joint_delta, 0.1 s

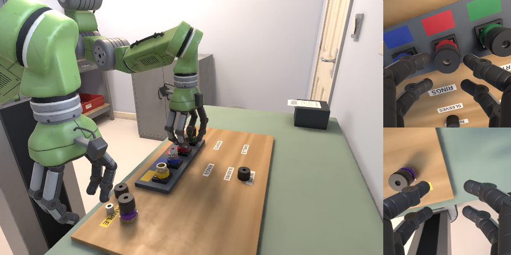R joints 12 -34 95 50 123 144 -145, 444 -273 108, 0 0 -100, -24 -97 0, 40, tips 18 -28 147, 18 28 147, -18 28 147, -18 -28 146. L joints -19 -10 81 34 49 -133 -41, 502 51 78, 0 1 -100, 34 94 1, 37, tips 18 26 146, 18 -26 147, -18 -26 147, -18 26 147. Torso joints 737. Base. Camera 729 -501 374, -33 85 -40, 94 35 -2

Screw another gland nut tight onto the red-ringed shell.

R500499500500500500500499t500500500i500500500m500500500r500500500 L512481557449485528751500t500500500i500500501m500500500r500500500 B500500500
